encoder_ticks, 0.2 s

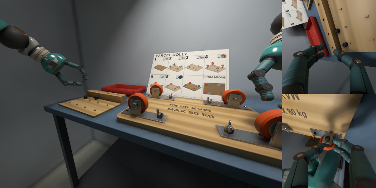R joints 78 76 -44 94 124 -104 142, 422 -261 97, -47 39 -79, -27 -92 -30, 22, tips 0 -20 145, 12 18 147, -12 19 147. L joints 126 95 -122 90 -23 31 108, 616 364 106, 55 -51 -66, -40 54 -74, 22, tips 0 20 145, 12 -19 147, -12 -19 146. Torso joints 401. Base. Camera 191 12 157, 96 12 -25, 13 -99 0
2933,2914,1546,3114,3453,865,3668,22,0,-20,145,12,18,147,-12,19,147,3477,3126,662,3076,1790,2399,3275,22,0,20,145,12,-19,147,-12,-19,146,401,0,0,2048

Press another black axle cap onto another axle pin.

2933,2914,1546,3114,3453,865,3668,22,0,-20,145,12,19,147,-12,20,146,3420,3129,686,3076,1911,2379,3326,23,0,20,145,12,-20,147,-12,-19,146,401,0,0,2048
